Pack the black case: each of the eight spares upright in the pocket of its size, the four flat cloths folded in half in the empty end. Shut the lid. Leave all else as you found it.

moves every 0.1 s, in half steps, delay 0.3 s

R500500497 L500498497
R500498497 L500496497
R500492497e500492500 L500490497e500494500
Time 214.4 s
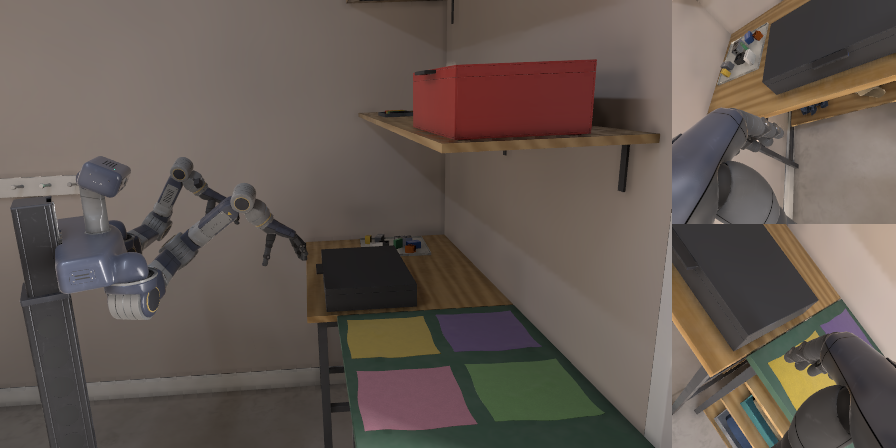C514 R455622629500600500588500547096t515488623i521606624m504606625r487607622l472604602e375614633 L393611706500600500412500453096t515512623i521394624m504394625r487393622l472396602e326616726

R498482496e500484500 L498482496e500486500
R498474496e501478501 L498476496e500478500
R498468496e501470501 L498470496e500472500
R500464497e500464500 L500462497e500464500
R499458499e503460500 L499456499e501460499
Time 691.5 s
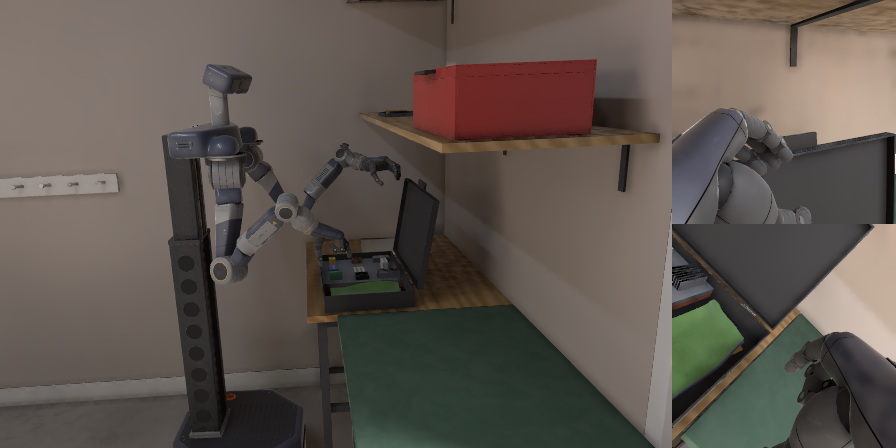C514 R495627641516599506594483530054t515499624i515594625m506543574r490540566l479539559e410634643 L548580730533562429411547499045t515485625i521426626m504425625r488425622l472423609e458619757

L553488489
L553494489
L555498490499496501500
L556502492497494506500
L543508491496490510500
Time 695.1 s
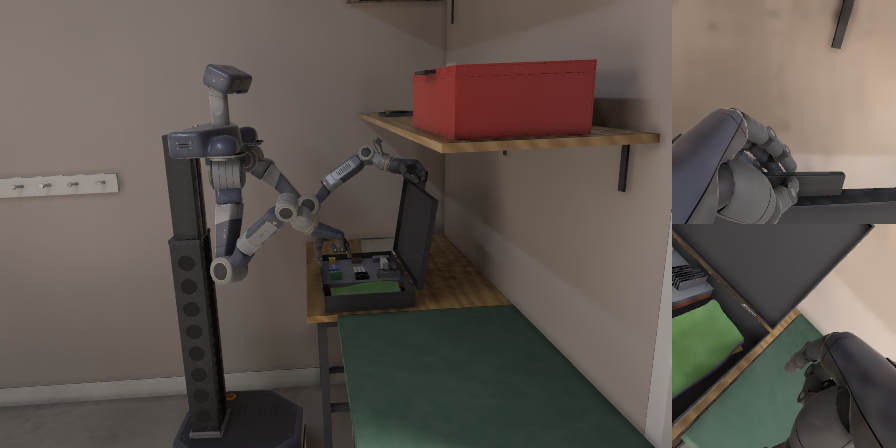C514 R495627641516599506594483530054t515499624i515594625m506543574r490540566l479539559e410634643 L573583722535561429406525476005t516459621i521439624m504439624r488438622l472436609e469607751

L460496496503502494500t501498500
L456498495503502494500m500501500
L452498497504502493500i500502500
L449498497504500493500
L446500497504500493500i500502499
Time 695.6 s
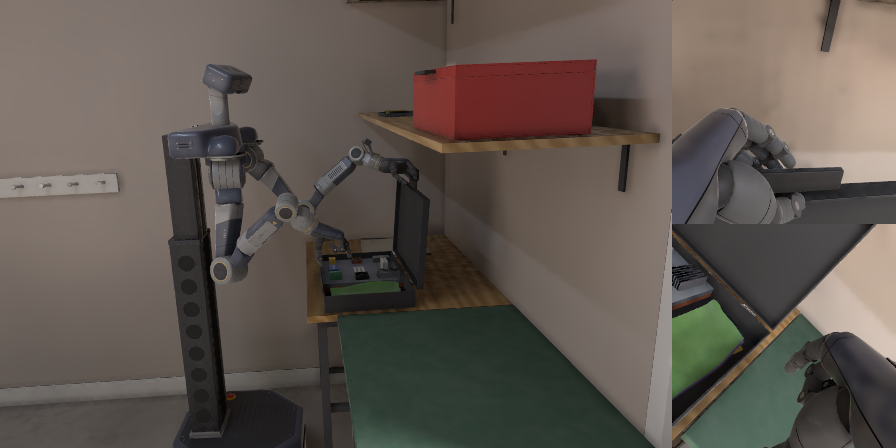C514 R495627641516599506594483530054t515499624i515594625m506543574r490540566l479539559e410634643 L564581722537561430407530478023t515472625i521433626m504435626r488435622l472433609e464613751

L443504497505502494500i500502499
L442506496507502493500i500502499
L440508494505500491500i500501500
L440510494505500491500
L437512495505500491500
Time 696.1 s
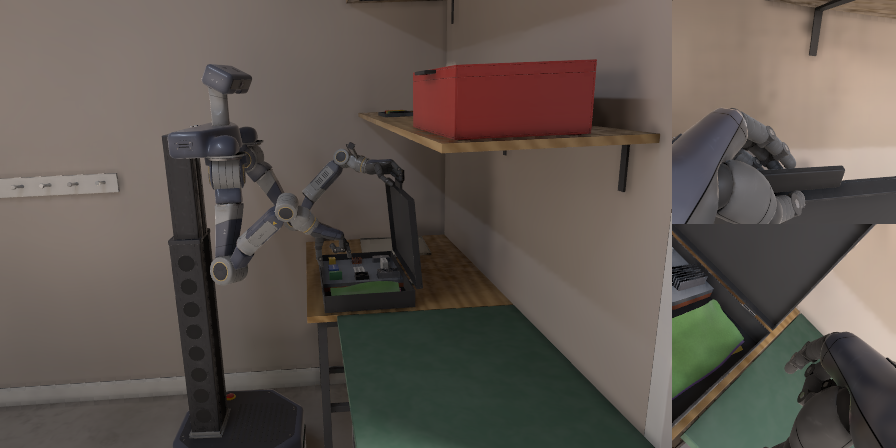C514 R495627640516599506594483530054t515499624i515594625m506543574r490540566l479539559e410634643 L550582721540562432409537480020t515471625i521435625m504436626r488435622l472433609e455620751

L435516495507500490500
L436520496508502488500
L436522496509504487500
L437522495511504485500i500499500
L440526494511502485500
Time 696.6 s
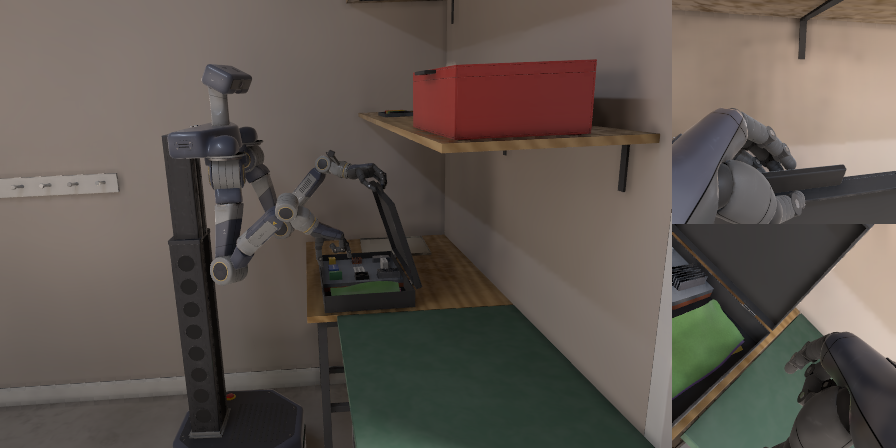C514 R495627640516599506594483530054t515499624i515594625m506543574r490540566l479539559e410634643 L534585719546562436413546482020t515471625i521436625m504436626r488435622l472433609e440629753

L440530494511502485500
L440532494511502485500t500499499
L443534494511502485500
L446536494511500485500
L447540496511500485500
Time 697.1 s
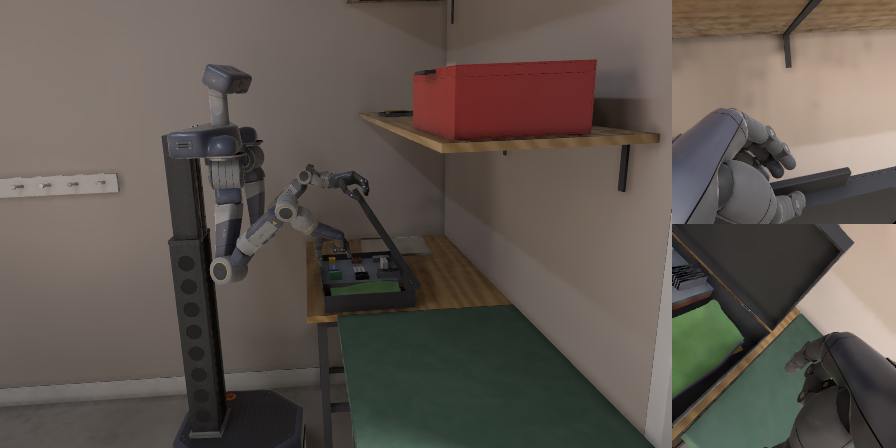C514 R495627641516599506594483530054t515499624i515594625m506543574r490540566l479539559e410634643 L518592718553561441420559489021t515471625i521435625m504436626r488435622l472433609e418635758

L447542496509500487500t500498500
L450544495509498487500
L453546495511498485500
L456548495511498485500
L456548495509498487500t499498500
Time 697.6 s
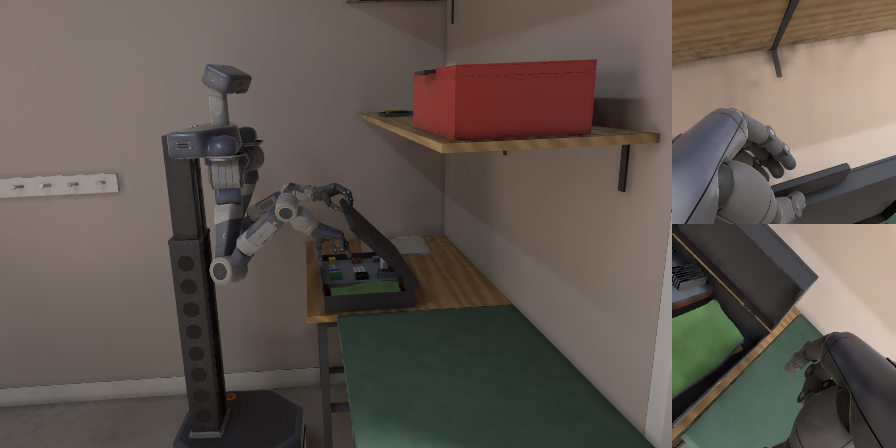C514 R495627641516599506594483530054t515499624i515594625m506543574r490540566l479539559e410634643 L503603716561559447429570496021t515472624i521435625m504436626r488435622l472433609e392632768

L459550495509496487500
L462552495509496487500
L464552495509498487500
L467550495506498487500t500497499
L473550497506496487500
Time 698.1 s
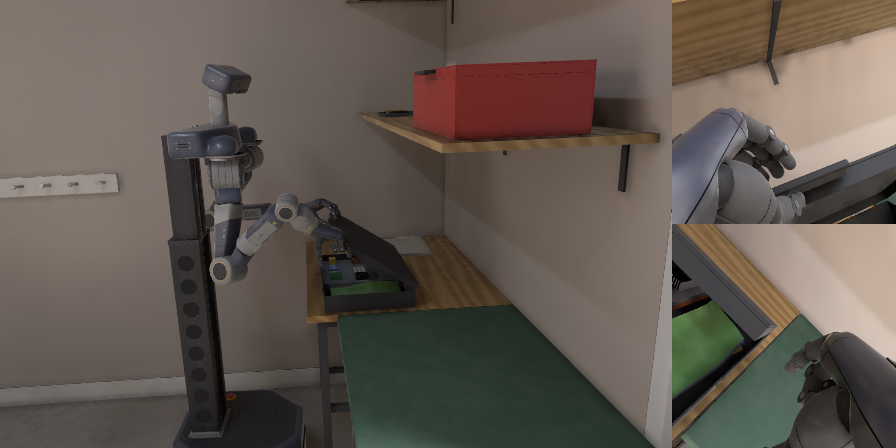C514 R495627641516599506594483530054t515499624i515594625m506543574r490540566l479539559e410634643 L492616715570555455439579501021t515471625i521435625m504436626r488435622l472433609e370621770

L476548497508496488500
L477546498507496490500e486488471
L480546498504496490500
L483544498504496490500
L483542498505496491500
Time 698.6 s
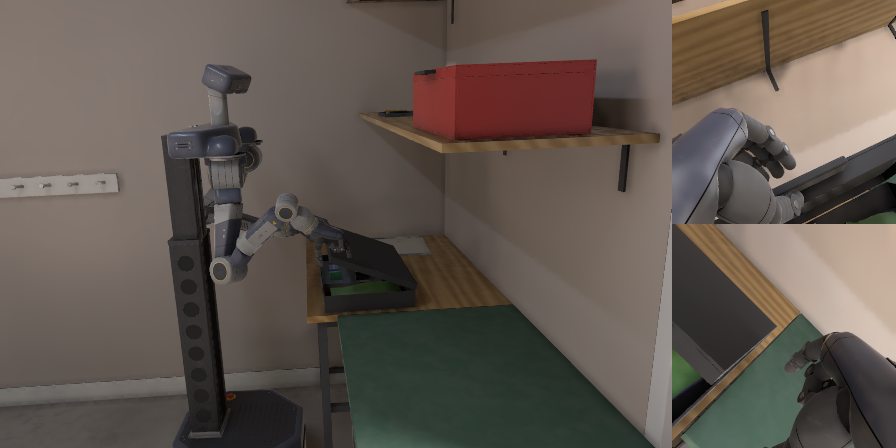C514 R495627641516599506594483530054t515499624i515594625m506543574r490540566l479539559e410634643 L484630714578549461448585505020t514471624i521435625m504436626r488435622l472433609e360614763

L486540498505496491500t501498500
L490538499504496493500
L492534500504496493500t502497500
L493530499503498494500t502497499
L493526499503498494500
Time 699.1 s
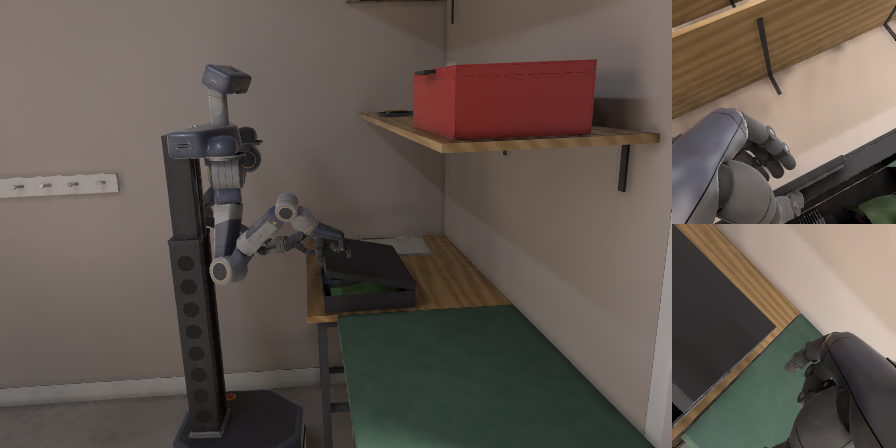C514 R495627641516599506594483530054t515499624i515594625m506543574r490540566l479539559e410634643 L479642714584544467456590507020t514471624i521435625m504436626r488435622l472433609e359613756

L494520500501498496500
L497512500
hold
hold
hold
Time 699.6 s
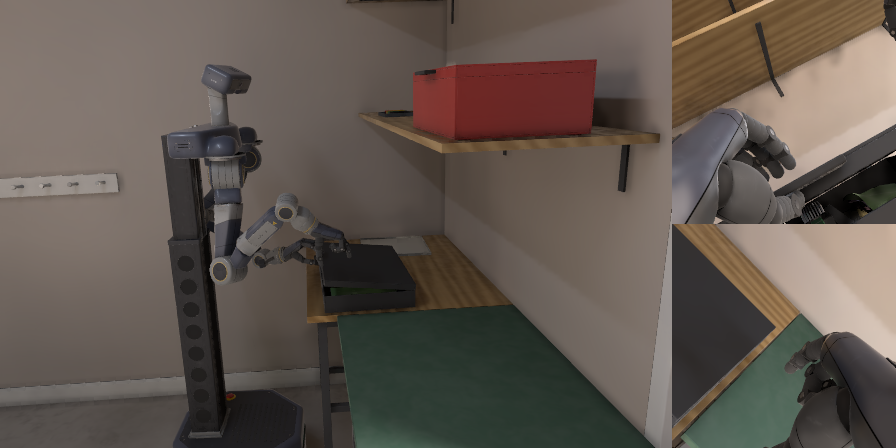C514 R495627641516599506594483530054t515499624i515594625m506543574r490540566l479539559e410634643 L478650714587540470461592509021t515471624i521435625m504436626r488435622l472433609e362616754

L499504501500498497500
L499510501501498496500t501496500
L497516500501498496500
L496516502501498496500
L497516500501498496500
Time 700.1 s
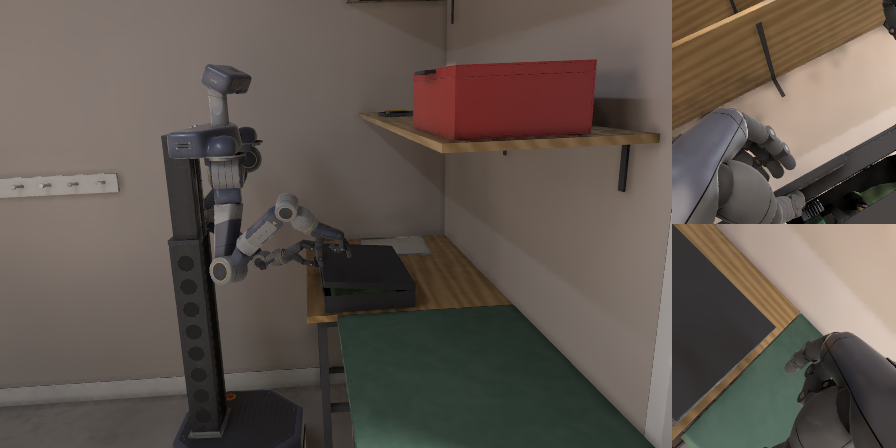C514 R495627641516599506594483530054t515499624i515594625m506543574r490540566l479539559e410634643 L478651714588538471462592508021t515471624i521435625m504436626r488435622l472433609e363616753

L497514500t500497499
L497512500503500497500
L499512501503498497500
L497512500
L497510500t499501500
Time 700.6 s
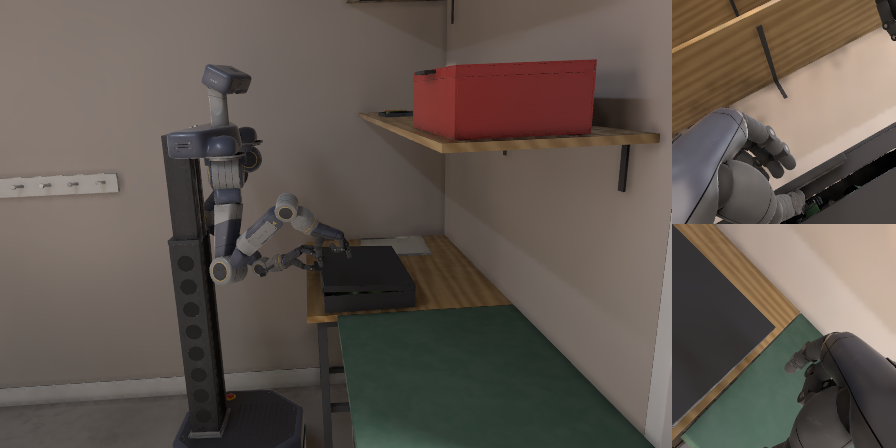C514 R495627640516599506594483530054t515499624i515594625m506543574r490540566l479539559e410634643 L477656714589536473465593509019t516470624i521435625m504436626r488435622l472433609e365618752

L499508501500500497500t499503501
L499506501
L499506501
L499506501m499501499
L499506501i500501500
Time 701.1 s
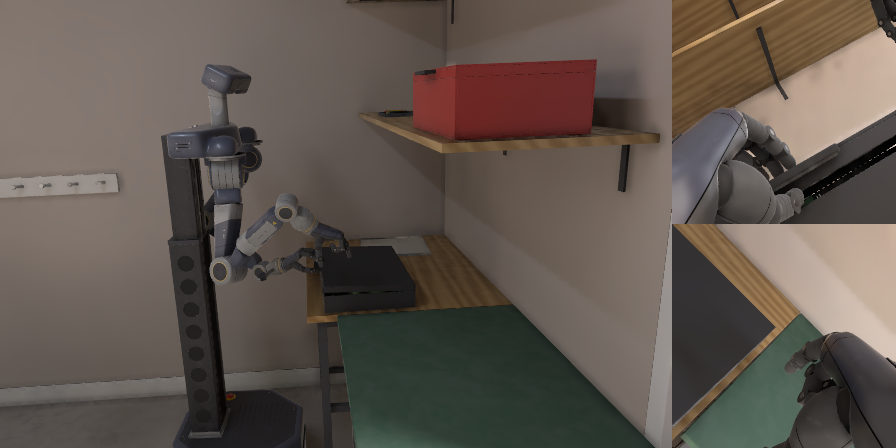C514 R495627640516599506594483530054t515499624i515594625m506543574r490540566l479539559e410634643 L477658714590534474468594509019t515470624i521435625m504435626r488435622l472433609e367619752

L499506501
L499506501
L499508501
Li500503500m501503499
Li500503499m501504499
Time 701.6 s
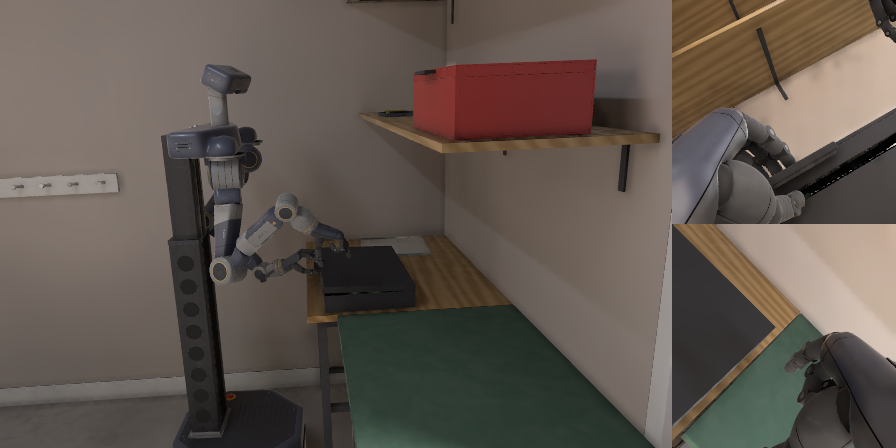C514 R495627640516599506594483530054t515499624i515594625m506543574r490540566l479539559e410634643 L477659714590533474468594509022t515471625i521434626m503434626r488435622l472433609e368620752

hold
Lm500505499r500502499
L500506500i500503499m500505498
Li500504499m500506498
L499508501
L499510501
L499510501m500506498r500501500
Li499500500m500501500
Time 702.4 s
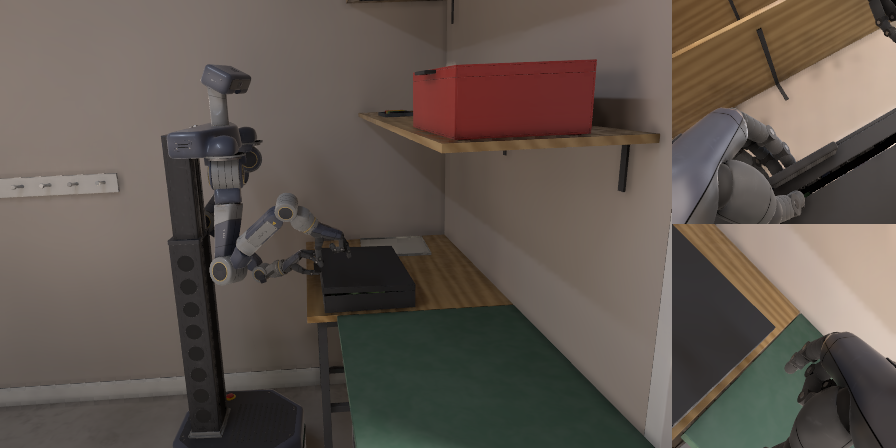C514 R495627640516599506594483530054t515499624i515594625m506543574r490540566l479539559e410634643 L477660714591533474468594509021t515471625i521435625m504434625r488435621l472433609e368620752

L499504501i500498500r500499501
Li500498501
L499504501m500501500
L500506500m500501500
L501506501m500501500
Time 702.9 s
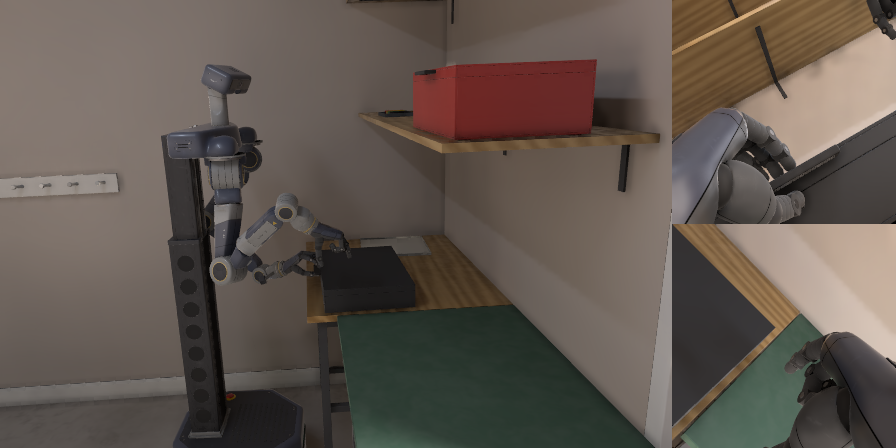C514 R495627640516599506594483530054t515499624i515594625m506543574r490540566l479539559e410634643 L477661714590534474468594509019t515471625i521437625m504437625r488435622l472433609e369621752

L501506501
L501506501
L501506501
hold
Li500501499r500501499
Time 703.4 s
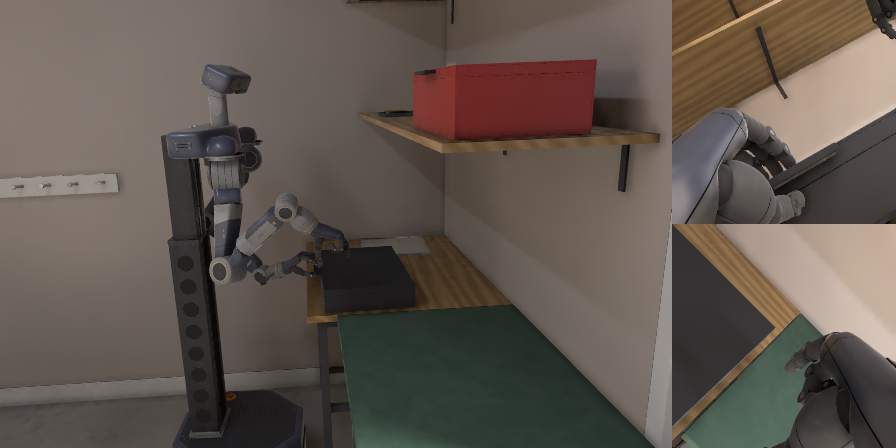C514 R495627640516598506594483530054t515499624i515594625m506543574r490540566l479539559e410634643 L477662714591533474468594509021t515471625i521435626m504435625r488435622l472433609e369621752

L501500501500500500500
Lm500504499
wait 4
L493498502500500503500t500505499i500495500m500498500r500495500l500495500
L483496504t500513499i500485500m501489500r500488500l500487500
L473492506t500521500i500478500m501483500r500484501l500479500
L468488509t500520500i500480500m500477500r500481501l500483500
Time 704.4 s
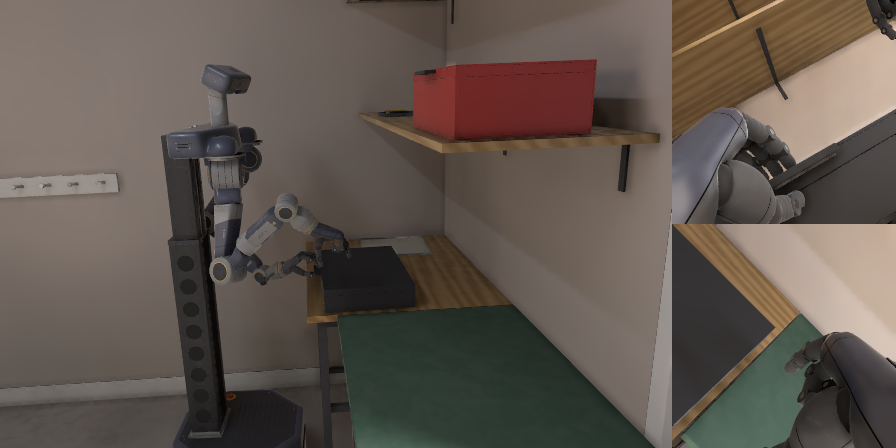C514 R495627640516599506594483530054t515499624i515594625m506543574r490540566l479539559e410634643 L477661714591533474468594510020t515471625i521436625m504435625r488435621l472433609e369621752

L464488507m500484500r500485500l501491499
L464490507m499492500l501496499
L466488507500498500500
L469488510
L472484513500498503500
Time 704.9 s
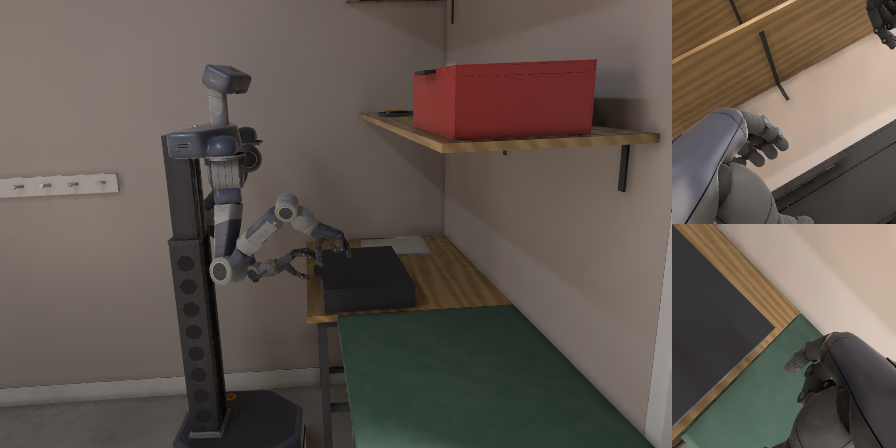C514 R495627640516599506594483530054t515499624i515594625m506543574r490540566l479539559e410634643 L469659715590534474467594510068t515494624i521411625m504411625r487412622l473412610e363617753

L474480514500498503500l500499500
L475478515500498503500
L477476517500498503500
L481476515500498503500
L484478515500498503500
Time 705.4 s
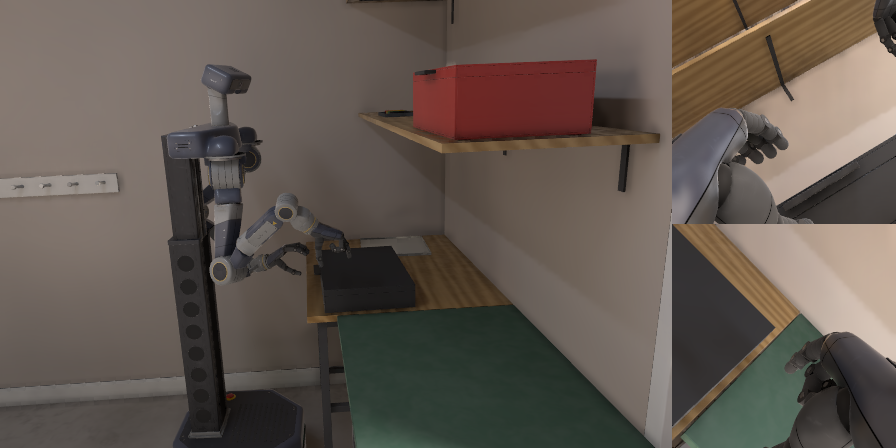C514 R495627640516599506594483530054t515499624i515594625m506543574r490540566l479539559e410634643 L461655718590536476465593509070t515495624i521411625m504411625r487410622l473409609e356610754

L489482512
L492488509501498501500
L497494506
hold
hold
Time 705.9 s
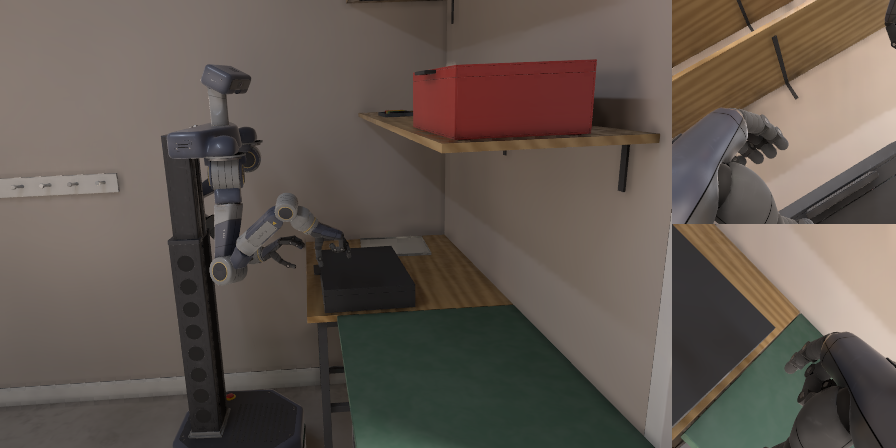C514 R495627641516599506594483530054t515499624i515594625m506543574r490540566l479539559e410634643 L457650722589538477463592509070t515495624i521411625m504411625r487410622l473410609e351603755

hold
hold
hold
hold
L500500500
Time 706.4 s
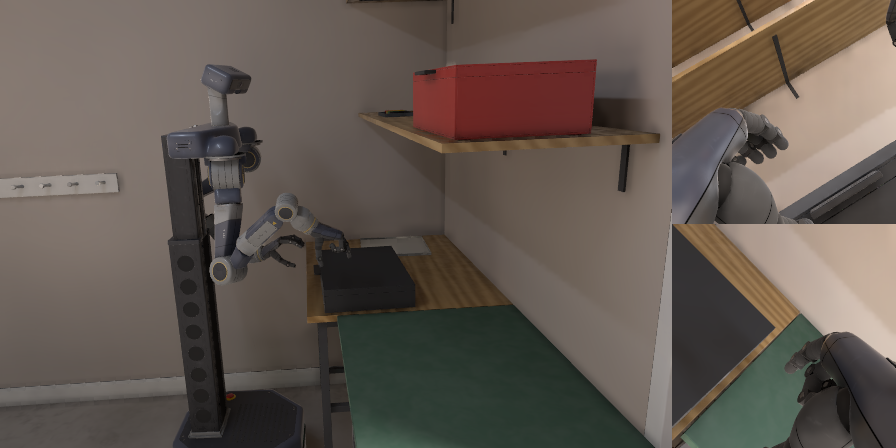C514 R495627641516599506594483530054t515499624i515594625m506543574r490540566l479539559e410634643 L457649722589539478462592510070t515495624i521411625m504411625r487410622l473410609e350602755

hold
hold
hold
L499500501
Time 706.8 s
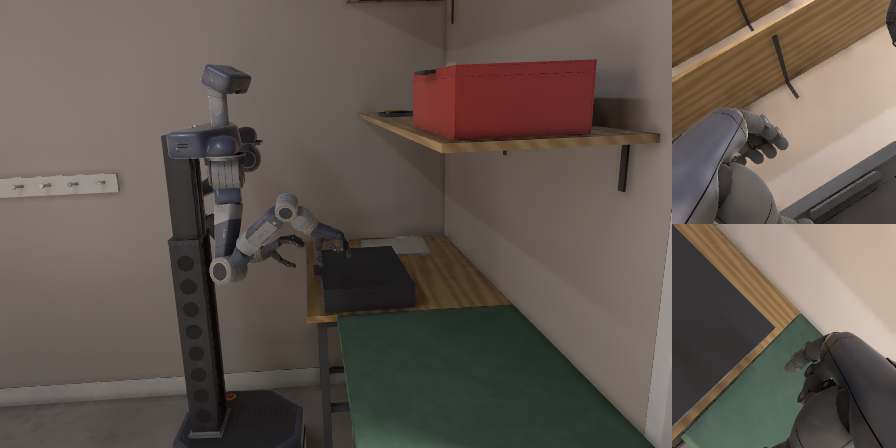C514 R495627641516599506594483530054t515499624i515594625m506543574r490540566l479539559e410634643 L457649722589539478462592510070t515495624i521411625m504411625r487410622l473410609e350602755

done
